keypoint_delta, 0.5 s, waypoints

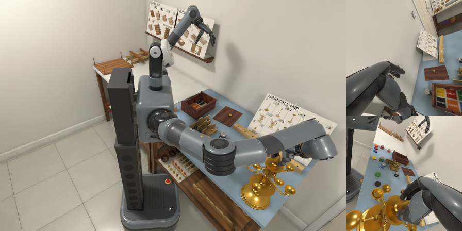R 482 657 530, 0 100 0, -8 0 100, 26, tips 17 25 124, 25 68 125, 6 67 125, -13 40 66. L 243 470 1383, 1 100 0, -99 1 11, 96, tips 17 13 122, 29 -106 123, 6 -107 125, -18 -107 121. Base. Camera 966, 3 63 77, 100 -5 0

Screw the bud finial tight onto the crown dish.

R500499502509500522489500478t500503499i500495500m500494500r500500500 L500500501500500499500501499t500500500 B500500500
